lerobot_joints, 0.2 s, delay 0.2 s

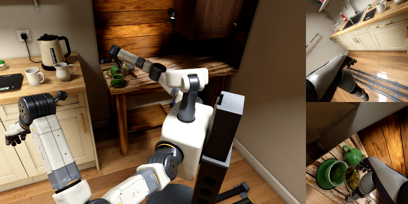R joints 101 36 -84 40 46 -91 31, 694 -523 125, -29 -29 -91, 75 -66 -3, 89, tips 15 -12 123, 21 94 125, 4 90 126, -12 88 122, -27 89 109. L joints 146 70 -99 93 97 -98 23, 465 418 307, 0 0 -100, -100 0 0, 96, tips 15 12 123, 21 -106 124, 4 -106 125, -13 -107 122, -28 -104 102. Torso joints 454. Base. Camera -82 726 838, 31 -76 -57, -92 -40 4
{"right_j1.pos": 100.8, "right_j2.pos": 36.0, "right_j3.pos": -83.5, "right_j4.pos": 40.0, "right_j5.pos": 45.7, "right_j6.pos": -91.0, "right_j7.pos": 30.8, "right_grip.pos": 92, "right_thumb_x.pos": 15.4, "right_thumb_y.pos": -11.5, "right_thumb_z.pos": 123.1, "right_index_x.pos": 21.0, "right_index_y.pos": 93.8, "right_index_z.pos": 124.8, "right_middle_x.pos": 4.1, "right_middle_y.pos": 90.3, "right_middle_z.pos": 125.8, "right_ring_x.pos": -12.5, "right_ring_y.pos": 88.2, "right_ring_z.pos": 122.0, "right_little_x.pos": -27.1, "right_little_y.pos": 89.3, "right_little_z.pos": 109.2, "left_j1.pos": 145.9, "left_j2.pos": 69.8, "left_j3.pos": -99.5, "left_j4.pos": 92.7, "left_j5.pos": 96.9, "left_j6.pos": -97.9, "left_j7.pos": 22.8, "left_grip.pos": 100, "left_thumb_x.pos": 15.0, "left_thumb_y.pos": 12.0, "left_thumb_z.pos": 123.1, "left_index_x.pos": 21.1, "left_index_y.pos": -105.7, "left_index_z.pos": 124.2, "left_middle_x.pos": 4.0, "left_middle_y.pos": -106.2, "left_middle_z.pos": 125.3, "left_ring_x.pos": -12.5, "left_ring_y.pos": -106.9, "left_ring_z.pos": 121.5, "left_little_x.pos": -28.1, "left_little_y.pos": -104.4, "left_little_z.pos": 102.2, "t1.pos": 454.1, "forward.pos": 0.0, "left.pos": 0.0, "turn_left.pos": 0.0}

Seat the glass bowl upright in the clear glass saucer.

{"right_j1.pos": 101.3, "right_j2.pos": 43.5, "right_j3.pos": -78.8, "right_j4.pos": 46.9, "right_j5.pos": 54.3, "right_j6.pos": -87.2, "right_j7.pos": 36.6, "right_grip.pos": 77, "right_thumb_x.pos": 13.7, "right_thumb_y.pos": 20.4, "right_thumb_z.pos": 127.1, "right_index_x.pos": 20.2, "right_index_y.pos": 76.1, "right_index_z.pos": 125.9, "right_middle_x.pos": 4.9, "right_middle_y.pos": 75.7, "right_middle_z.pos": 124.3, "right_ring_x.pos": -11.8, "right_ring_y.pos": 86.5, "right_ring_z.pos": 121.8, "right_little_x.pos": -27.4, "right_little_y.pos": 89.4, "right_little_z.pos": 109.4, "left_j1.pos": 145.9, "left_j2.pos": 69.8, "left_j3.pos": -99.5, "left_j4.pos": 92.6, "left_j5.pos": 96.9, "left_j6.pos": -98.0, "left_j7.pos": 22.7, "left_grip.pos": 100, "left_thumb_x.pos": 15.0, "left_thumb_y.pos": 12.0, "left_thumb_z.pos": 123.1, "left_index_x.pos": 21.1, "left_index_y.pos": -105.7, "left_index_z.pos": 124.2, "left_middle_x.pos": 4.0, "left_middle_y.pos": -106.2, "left_middle_z.pos": 125.3, "left_ring_x.pos": -12.5, "left_ring_y.pos": -106.9, "left_ring_z.pos": 121.5, "left_little_x.pos": -28.1, "left_little_y.pos": -104.4, "left_little_z.pos": 102.2, "t1.pos": 453.6, "forward.pos": -0.1, "left.pos": -0.1, "turn_left.pos": 0.0}
